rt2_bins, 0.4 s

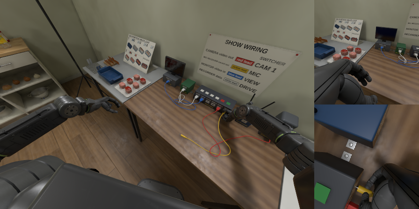R 671 -322 35, 72 51 -48, -28 -42 -87, 0, tips 13 29 90, 15 47 92, 5 38 53, -9 36 47, -19 35 43. L 408 311 205, 14 -64 -75, -97 -25 4, 27, tips 12 -19 105, 20 -59 105, 5 -59 105, -8 -34 55, -18 -33 50. Base. Camera 127 21 637, 63 16 -76, 25 -97 0

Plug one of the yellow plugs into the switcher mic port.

0 133 126 129 128 128 128 255 128 128 128 128 128 128 128 128 128 128 128 128 128 128 128 128 128 128 128 128 128 169 128 128 128 128 128 128 128 128 128 128 128 128 128 128 128 128 128 128
